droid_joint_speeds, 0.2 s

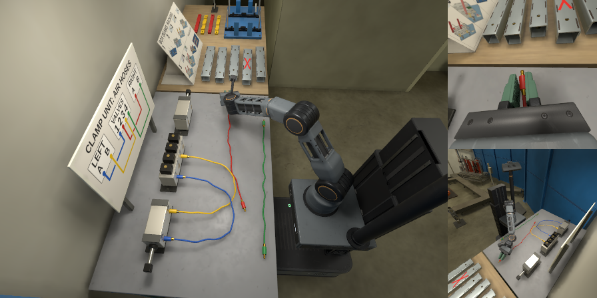R joints 39 37 83 97 -35 104, 500 -495 66, 16 -87 -47, -99 -17 -2, 13. Torso joints 356. Base. Camera 467 439 924, 4 -57 -82, -100 -4 -2

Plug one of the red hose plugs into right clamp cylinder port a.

[-0.02, -0.32, 0.32, -0.05, 0.62, -0.32, 1.00, 0.000, 0.000, 0.000, 0.00]
